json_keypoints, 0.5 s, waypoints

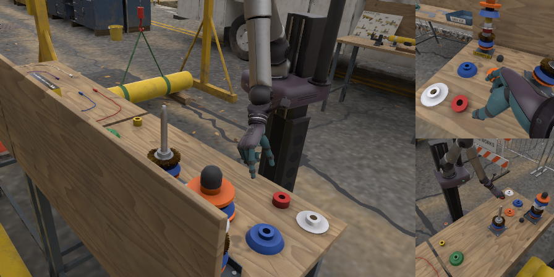R 395 358 108, -11 49 -87, 97 22 0, 58, tips 15 -3 124, 15 96 126, 6 43 74, -10 40 66, -21 39 60. Base. Camera 1011 939 653, -50 -72 -48, -84 54 6
{"arm": {"points": [408.2, 299.9, 211.8, 356.8, 349.4, 107.9, 432.5, 366.8, 107.7], "thumb": [14.8, -3.0, 124.1], "index": [15.1, 95.8, 125.6], "middle": [6.5, 43.5, 73.8], "ring": [-9.9, 40.2, 66.1], "little": [-21.5, 39.2, 59.7]}, "base": [0.0, 0.0, 0.000]}

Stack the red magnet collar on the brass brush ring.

{"arm": {"points": [376.9, 363.0, 153.4, 320.3, 406.7, 49.5, 393.7, 432.3, 49.4], "thumb": [14.9, -3.0, 124.1], "index": [15.1, 96.4, 125.6], "middle": [6.5, 43.4, 73.4], "ring": [-9.9, 40.6, 65.5], "little": [-21.0, 39.4, 58.8]}, "base": [-0.8, -0.3, 0.000]}
